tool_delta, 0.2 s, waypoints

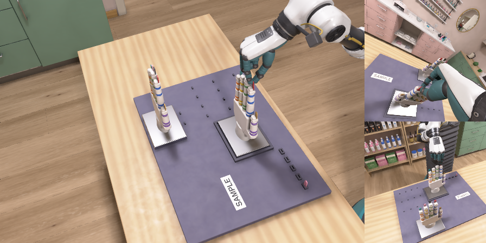R 119 653 682, -9 99 -7, -99 -10 -8, 0, tips 15 41 124, 17 52 125, 6 45 63, -10 42 56, -22 42 50. Base. Camera 1783, -7 76 65, 100 9 0

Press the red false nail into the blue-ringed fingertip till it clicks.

R500500505500500500500t505519492i504480491m500499501r500499501l500500500 B500500500
